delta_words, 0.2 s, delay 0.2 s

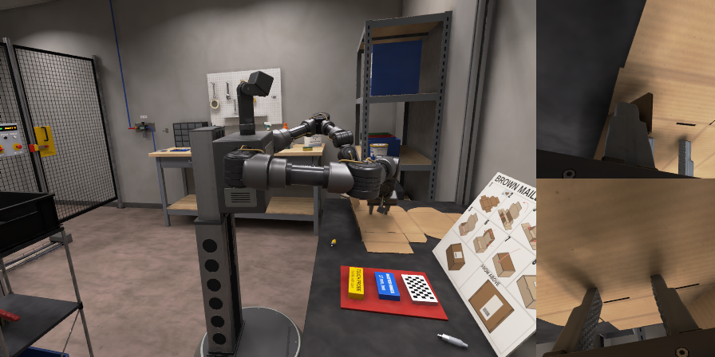R 454 457 1182, 10 81 58, -99 1 17, 50. L 379 428 1295, 7 93 -37, 98 -14 -15, 0. Base. Camera 476, -1 24 97, 100 5 0

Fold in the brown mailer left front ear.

R left 1 down 13 tipnear 1 open 2 L right 18 up 3 near 50 tipnear 12 tipleft 2 open 1 B500500500
